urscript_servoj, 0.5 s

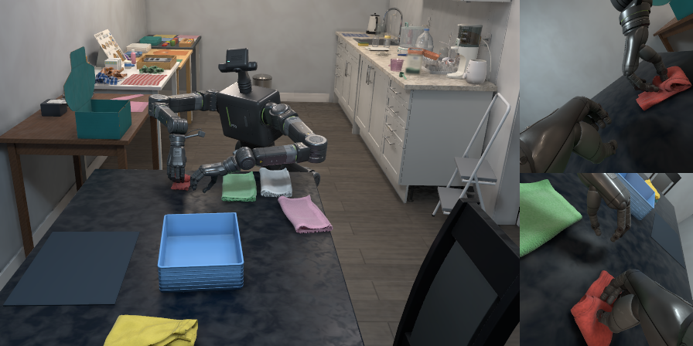R joints 108 10 -95 80 83 -64 29, 566 75 788, -14 -14 -98, 70 68 -20, 16, tips 15 30 124, 21 62 125, 4 62 125, -12 63 122, -28 64 110. L joints 83 66 -73 100 100 -26 -22, 613 238 807, 34 -30 -89, -66 60 -45, 30, tips 15 -24 124, 21 -69 125, 4 -69 125, -12 -69 122, -28 -71 109. Torso joints 132. Base. Camera 1905 1646 1632, -71 -60 -37, -65 76 2
servoj([1.8881, 0.1683, -1.6494, 1.3920, 1.4401, -1.1178, 0.5010]) # right
rq_move(211) # right
set_thumb([0.015, 0.030, 0.124]) # right
set_index([0.021, 0.062, 0.125]) # right
set_middle([0.004, 0.062, 0.125]) # right
set_ring([-0.012, 0.063, 0.122]) # right
set_little([-0.028, 0.064, 0.110]) # right
servoj([1.4415, 1.1581, -1.2730, 1.7492, 1.7530, -0.4582, -0.3796]) # left
rq_move(176) # left
set_thumb([0.015, -0.024, 0.124]) # left
set_index([0.021, -0.069, 0.125]) # left
set_middle([0.004, -0.069, 0.125]) # left
set_ring([-0.012, -0.069, 0.122]) # left
set_little([-0.028, -0.071, 0.109]) # left
set_torso([0.132])
set_base([0.000, 0.000, 0.0000])

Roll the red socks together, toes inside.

servoj([1.8646, 0.2570, -1.6531, 1.5434, 1.2656, -0.9749, 0.6296]) # right
rq_move(176) # right
set_thumb([0.015, 0.022, 0.124]) # right
set_index([0.021, 0.068, 0.125]) # right
set_middle([0.004, 0.068, 0.125]) # right
set_ring([-0.012, 0.068, 0.122]) # right
set_little([-0.028, 0.070, 0.110]) # right
set_thumb([0.015, -0.023, 0.124]) # left
